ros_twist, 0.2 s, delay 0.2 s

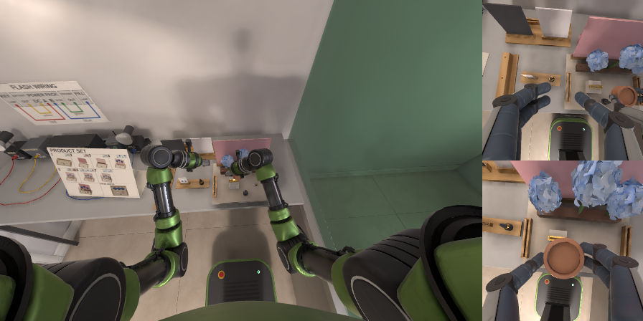R 542 -15 982, 36 7 -93, 19 -98 0, 50, tips 0 -33 145, 12 34 147, -12 34 147. L 536 165 1080, 47 -2 -88, -3 -100 1, 36, tips 0 27 145, 12 -26 146, -12 -26 146. Base. Camera 107 -4 1669, 60 -4 -80, -6 -100 0

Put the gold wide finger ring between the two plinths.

right_twist: {linear: {x: 0.000, y: 0.000, z: 0.000}, angular: {x: 0.00, y: 0.00, z: 0.00}}
right_gripper: {position: 0.035}
right_thumb: {thumb_x: 0.000, thumb_y: 0.000, thumb_z: 0.000}
right_index: {index_x: 0.000, index_y: 0.000, index_z: 0.000}
right_middle: {middle_x: 0.000, middle_y: 0.000, middle_z: 0.000}
left_twist: {linear: {x: 0.070, y: 0.042, z: -0.213}, angular: {x: 0.02, y: 0.43, z: -0.03}}
left_gripper: {position: 0.036}
left_thumb: {thumb_x: 0.000, thumb_y: 0.000, thumb_z: 0.000}
left_index: {index_x: 0.000, index_y: 0.000, index_z: 0.000}
left_middle: {middle_x: 0.000, middle_y: 0.000, middle_z: 0.000}
cmd_vel: {linear: {x: 0.000, y: 0.000}, angular: {z: 0.00}}
